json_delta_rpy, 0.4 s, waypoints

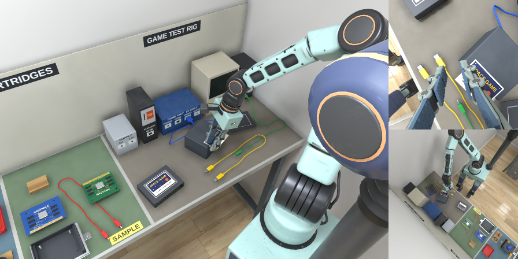R 402 -119 128, 16 16 -97, 93 -35 10, 26. Base. Camera -37 451 965, 46 -50 -73, -71 -70 3

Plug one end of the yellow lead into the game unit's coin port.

{"arm": {"position": {"x": -28.5, "y": 2.7, "z": -43.5}, "rotation": {"roll": -1.0, "pitch": -0.5, "yaw": 16.9}}, "base": {"forward": 0.2, "left": -0.1, "turn_left": 0.0}}
